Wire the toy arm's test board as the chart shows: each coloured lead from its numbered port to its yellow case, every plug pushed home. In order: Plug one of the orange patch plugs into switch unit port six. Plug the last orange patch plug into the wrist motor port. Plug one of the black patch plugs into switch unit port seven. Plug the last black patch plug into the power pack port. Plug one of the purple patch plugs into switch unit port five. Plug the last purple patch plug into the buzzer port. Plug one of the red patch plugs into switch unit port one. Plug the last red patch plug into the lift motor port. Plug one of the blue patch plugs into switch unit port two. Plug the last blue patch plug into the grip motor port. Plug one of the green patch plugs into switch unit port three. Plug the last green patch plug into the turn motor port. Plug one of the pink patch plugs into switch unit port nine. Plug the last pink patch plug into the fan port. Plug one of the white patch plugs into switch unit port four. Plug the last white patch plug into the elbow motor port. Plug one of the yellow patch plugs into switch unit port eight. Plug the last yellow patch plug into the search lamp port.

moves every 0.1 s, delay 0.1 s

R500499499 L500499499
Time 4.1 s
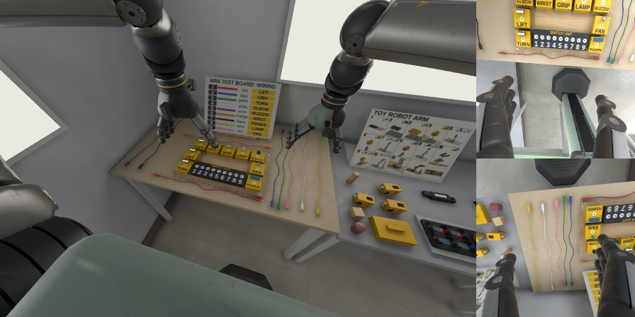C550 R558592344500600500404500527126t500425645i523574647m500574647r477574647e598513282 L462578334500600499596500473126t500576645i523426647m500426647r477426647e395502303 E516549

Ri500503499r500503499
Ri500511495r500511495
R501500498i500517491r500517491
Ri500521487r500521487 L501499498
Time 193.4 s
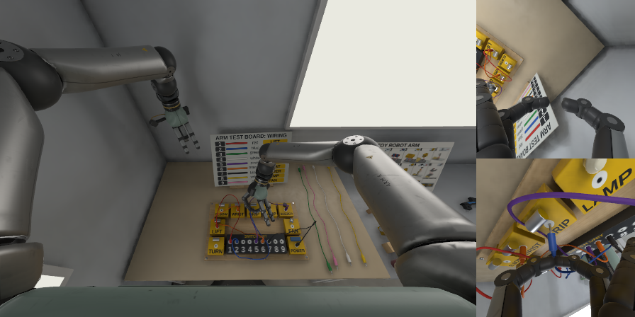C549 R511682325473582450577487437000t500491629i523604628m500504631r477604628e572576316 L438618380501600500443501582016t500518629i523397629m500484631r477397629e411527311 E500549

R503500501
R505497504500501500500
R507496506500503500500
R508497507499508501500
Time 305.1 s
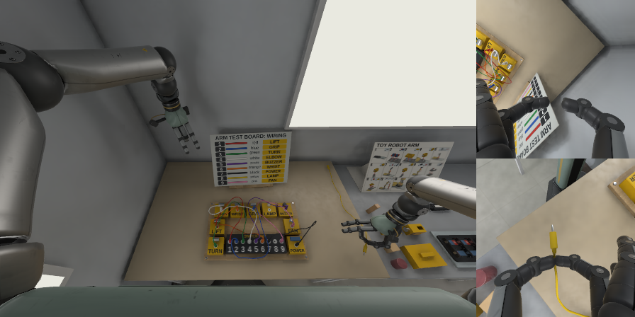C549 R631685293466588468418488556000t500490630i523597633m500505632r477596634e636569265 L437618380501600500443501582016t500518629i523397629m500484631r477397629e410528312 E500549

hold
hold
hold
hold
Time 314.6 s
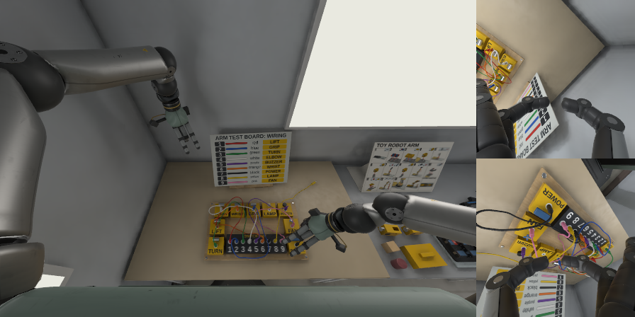C549 R559661301462591516433484428017t500481629i523603629m500516631r477602629e641562251 L438618380501600500443501582016t500518629i523397629m500484631r477397629e410528312 E500549

R542491543506478481500e494494528
R543500545506477480500e491493534
R543503546505476480500e489496535
R543504545503476480500e487498536
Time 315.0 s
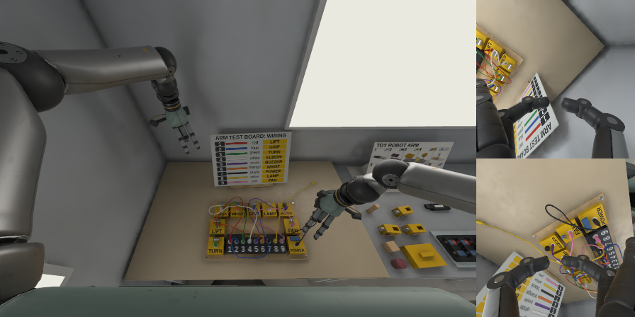C549 R577658319482597515457506410016t500482629i523603629m500516631r477602629e639558259 L438618380501600500443501582016t500518629i523397629m500484631r477397629e411528312 E500549

R543504545502476480500e485497537
R542505546501476479500e482498539
R537507548500476479500e477500543
R529511553498476480500
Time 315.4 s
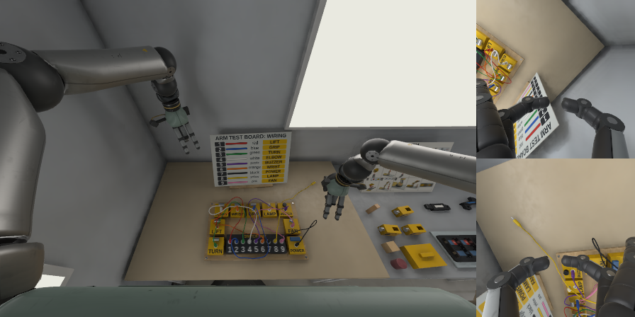C549 R596661339506599515495515401016t500482629i523603629m500516631r477602629e634557273 L437618380501600500443501582016t500518629i523397629m500484631r477397629e410528312 E500549

R520515556497477480500
R509521557496477480500
R501530553494477480500
R497542540493479481500
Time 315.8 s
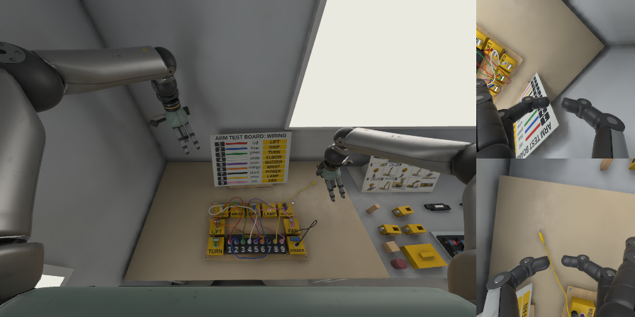C549 R604669363528595514531505405016t500482629i523603629m500516631r477602629e618560294 L437618380501600500443501582016t500518629i523397629m500484631r477397629e410528312 E500549

R497550524494482483500
R498548510497487488500
R498537501499493494500
R499519498
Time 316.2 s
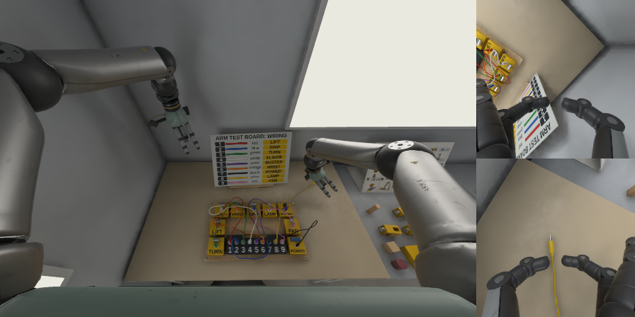C549 R604689371543589514551489415016t500482629i523603629m500516631r477602629e595573308 L438618380501600500443501582016t500518629i523397629m500484631r477397629e410528311 E500549

hold
R499500499
R499500499
hold
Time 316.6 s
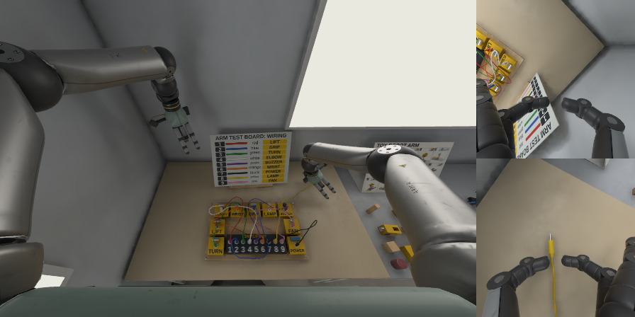C549 R604692372544589515552488415016t500482629i523603629m500516631r477602629e592577309 L438618380501600500443501582016t500518629i523397629m500484631r477397629e410528312 E500549

hold
R497507499500499500500
R495516499
R496519499500499500500
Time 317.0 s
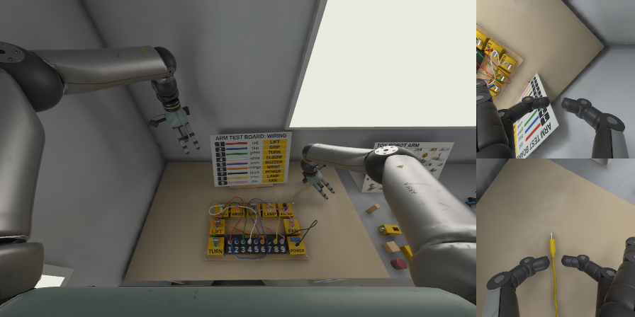C549 R603694372544589515553488416016t500482629i523603629m500516631r477602629e591578309 L438618380501600500443501582016t500518629i523397629m500484631r477397629e410528312 E500549

R498516499501499500500
R499513498
R499510498
R499504499
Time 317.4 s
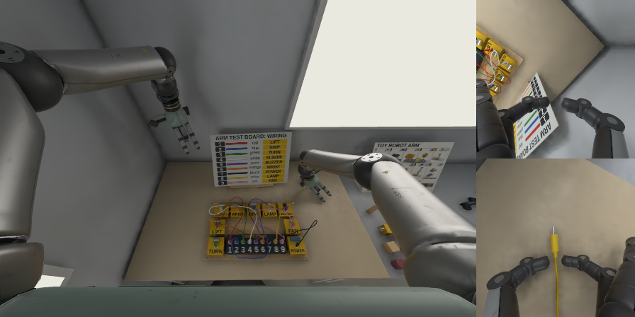C549 R602701372544589516553489416015t500483628i523603629m500516631r477602629e587584309 L438618380501600500443501582016t500518629i523397629m500484631r477397629e410528311 E500549

hold
hold
Rt500498502
hold
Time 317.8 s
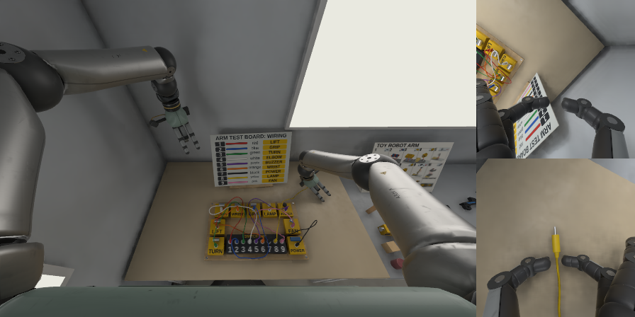C549 R602702373544589516553489416014t500484627i523603629m500516631r477602629e586585309 L438618380501600500443501582016t500518629i523397629m500484631r477397629e411528312 E500549

Rt500497503
Rt500498503m500498500
R500500495t500502502m500495500
R500498494t500503502m500495500
Rt500504501m500495500
R500500497t500504500m500495500
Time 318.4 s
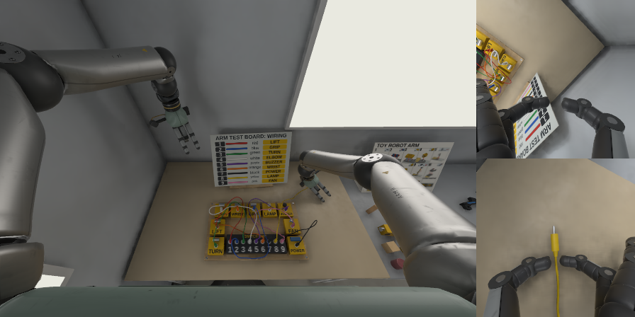C549 R602701372543589516553489416009t500485629i523603629m500513631r477602629e587584309 L438618380501600500443501582016t500518629i523397629m500484631r477397629e411528312 E500549

Rt500504500m500495500
R500500497m500495500
Rt500503501m500496500
R501499498t500504500m500495499
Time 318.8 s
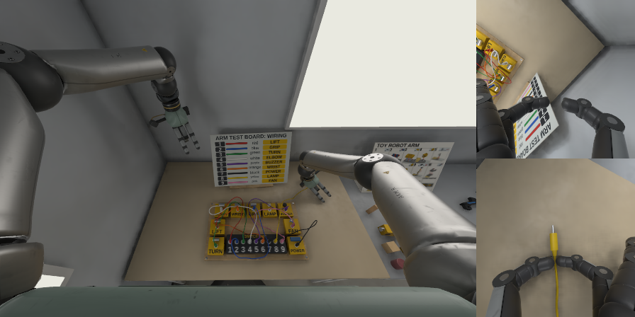C549 R602701371543589516553489416000t500489629i523603629m500507631r477602629e587584309 L438618380501600500443501582016t500518629i523397629m500484631r477397629e410528312 E500549

R501496498m500494499
R500491498t500505500
R498481497t500504497i500499501m500493495r500499501
R495474496t500510493i500495504m500483488r500497503e508480504
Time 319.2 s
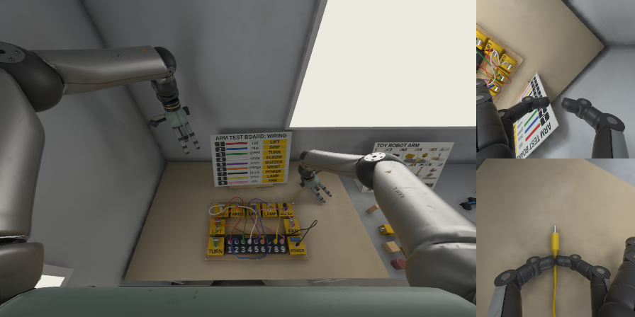C549 R602700371543589516553489416000t500491630i523603629m500506633r477602629e589583309 L438618380501600500443501582016t500518629i523397629m500484631r477397629e410528311 E500549

R491471493t500516488i500494505m500475480r500495505
R489472492t500517487i500494505m500474478r500494505
R491477493i500494505r500494505
R494485495i500494505r500494505
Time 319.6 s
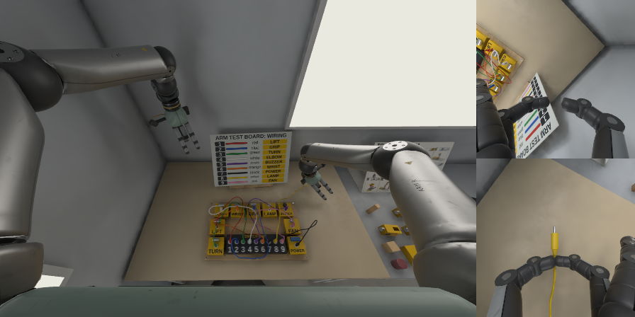C549 R598688369543589517554489416000t500491630i523597633m500505632r477598633e594573309 L438618380501600500443501582016t500518629i523397629m500484631r477397629e410527311 E500549

R497493497t500515488i500493505m500476481r500493505
Rt500512491i500493504m500481486r500493505
Rt500508494i500493504m500486491r500494504
Ri500493504r500495503
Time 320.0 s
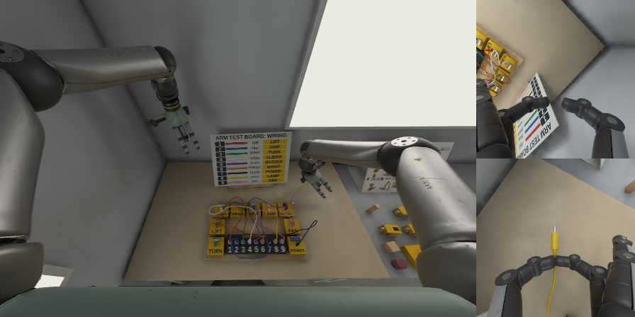C549 R597685368544589516553489416000t500491630i523590639m500505632r477591639e596571309 L438618380501600500443501582016t500518629i523397629m500484631r477397629e410527312 E500549

Ri500493504
Ri500493504
Ri500513492r500510493
Rr500512492
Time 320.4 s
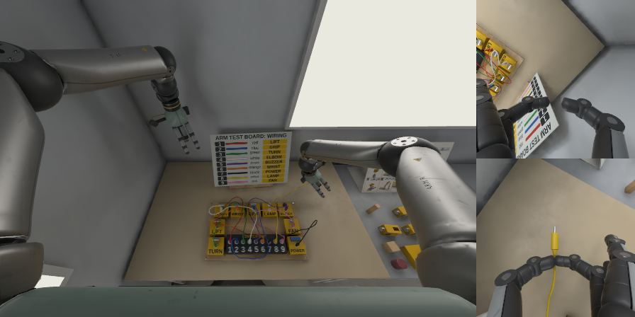C549 R597685368544589516553489416000t500491630i523582644m500505632r477586642e595571309 L438618380501600500443501582016t500518629i523397629m500484631r477397629e410527312 E500549

Ri500514491r500512491
Ri500507494r500509492
Ri500505495
Ri500505495
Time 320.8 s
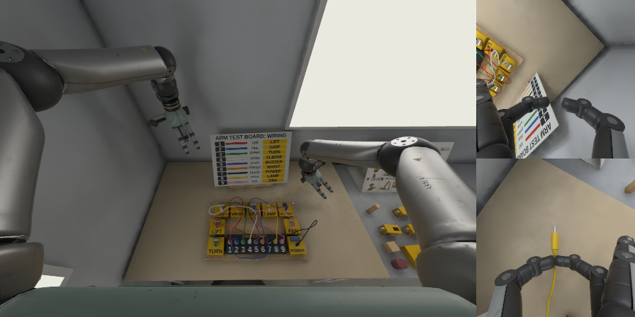C549 R597685368544589516553489416000t500491630i523597634m500505632r477597634e595571309 L438618380501600500443501582016t500518629i523397629m500484631r477397629e410527311 E500549

hold
hold
Rr500505495
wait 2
R496482487497500504500i500505495
R492464475495499508500r500505495
R490452467493499511500
R488451462491499512500
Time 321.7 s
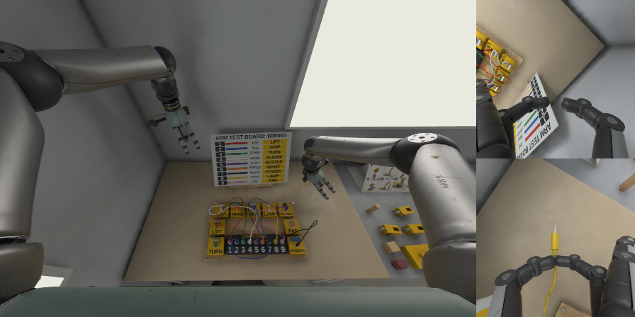C549 R595677363538591513555489417000t500491630i523597634m500505632r477598633e602565306 L438618380501600499443501582016t500518629i523397629m500484631r477397629e410527311 E500549

R483450460490499514500i500505495
R476456460490498514500r500505495e524475480
R467462460490498515500e514473486
R460470459489498515500e505473493
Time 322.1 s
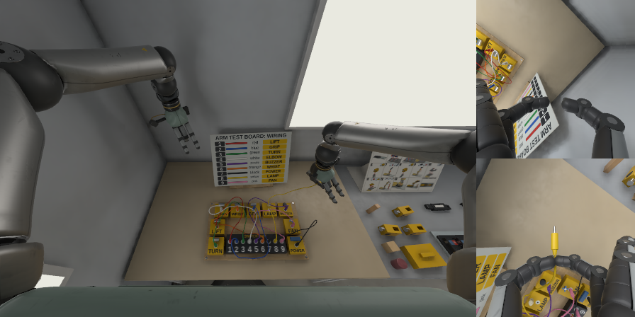C549 R588658347520598502559490420000t500491630i523598633m500505632r477598633e616553297 L438618380501600500443501582016t500518629i523397629m500484631r477397629e410528312 E500549

R455476458489498514500i500505495e502482496
R452480459490498514500r500505495e503494496
R450485462490498515500e503502498
R447490465490498515500e497504504
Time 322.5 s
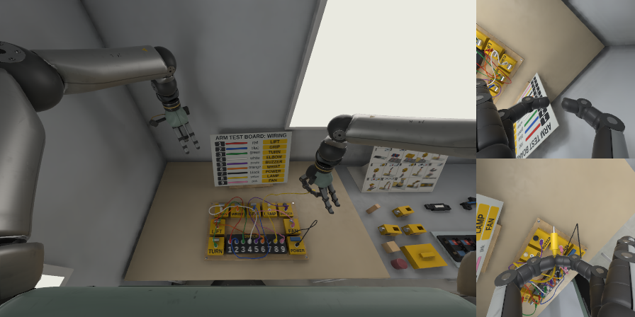C549 R569647330500599489563491423000t500491630i523598633m500505632r477598633e620545293 L438618380501600500443501582016t500518629i523397629m500484631r477397629e411528312 E500549

R443500473491499515500i500505495e490510511
R441512484491499515500r500505495e484520518
R446526497491498516500e479530522
R453538508491498515500i500505495e473536522
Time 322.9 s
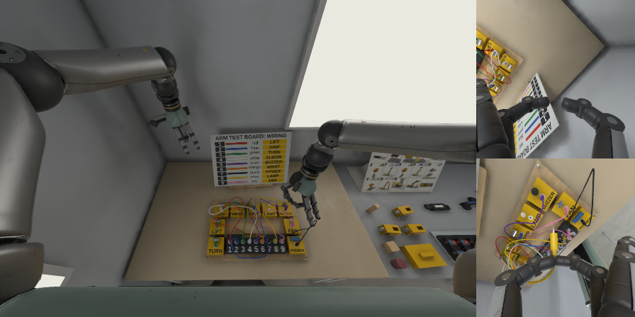C549 R546647319480595476566495425000t500491630i523598633m500505632r477599633e616550297 L438618380501600500443501582016t500518629i523397629m500484631r477397629e410528312 E500549

R469549516493499513500r500505495e472538520
R485556520495499510500
R496552520498500506500i500505495
R499543515500500503500r500505495
